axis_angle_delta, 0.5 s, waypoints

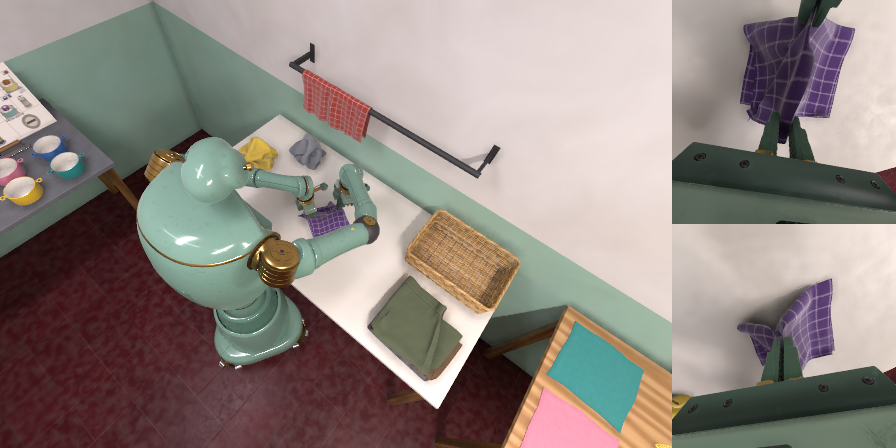R 509 -109 107, -14 9 -99, -51 -86 -1, 3. L 401 -45 105, 14 -9 -99, -51 -86 0, 14. Base. Camera -155 -552 1288, 43 29 -86, 64 -77 6

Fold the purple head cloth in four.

right position: 0.0 0.0 2.1; gripper: 0.4
left position: 0.0 0.0 2.2; gripper: 1.2
base: 0.0 0.0 0.0
